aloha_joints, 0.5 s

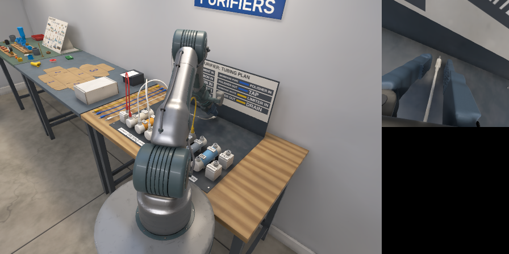R joints -48 54 89 -78 23 -84, 594 485 50, 62 11 -78, 34 -93 14, 30. Torso joints 186. Base. Camera -139 -369 727, 46 68 -57, 84 -53 4
[-0.840, 0.934, 1.548, -1.359, 0.405, -1.475, 0.33, 0.186, 0.000, 0.000, 0.000]

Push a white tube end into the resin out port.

[-0.828, 0.982, 1.490, -1.286, 0.385, -1.562, 0.24, 0.186, 0.000, 0.000, 0.000]
